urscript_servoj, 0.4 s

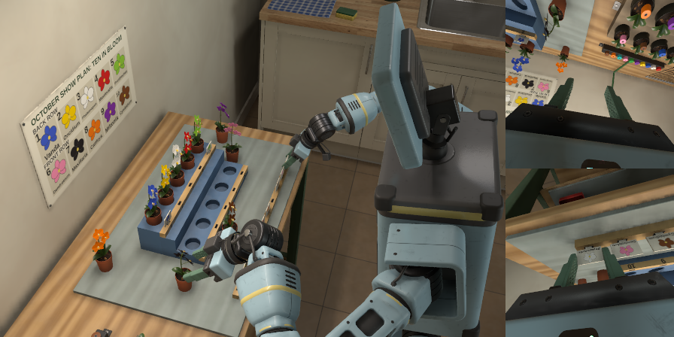R joints 35 77 -51 112 44 -47 46, 432 -435 877, 51 -1 -86, 0 100 -1, 46. L joints 84 64 -67 131 45 -82 68, 491 287 1131, 75 5 -66, -7 100 0, 59. Torso joints 506. Base. Camera 155 993 2124, 20 -72 -66, -96 -29 2
servoj([0.6043, 1.3399, -0.8970, 1.9526, 0.7734, -0.8282, 0.8045]) # right
rq_move(149) # right
servoj([1.4627, 1.1142, -1.1688, 2.2790, 0.7839, -1.4319, 1.1853]) # left
rq_move(119) # left
set_torso([0.506])
set_base([0.000, 0.000, 0.0000])

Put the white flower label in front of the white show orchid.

servoj([0.6556, 1.3620, -0.8629, 2.0057, 0.8416, -0.9076, 0.7833]) # right
rq_move(154) # right
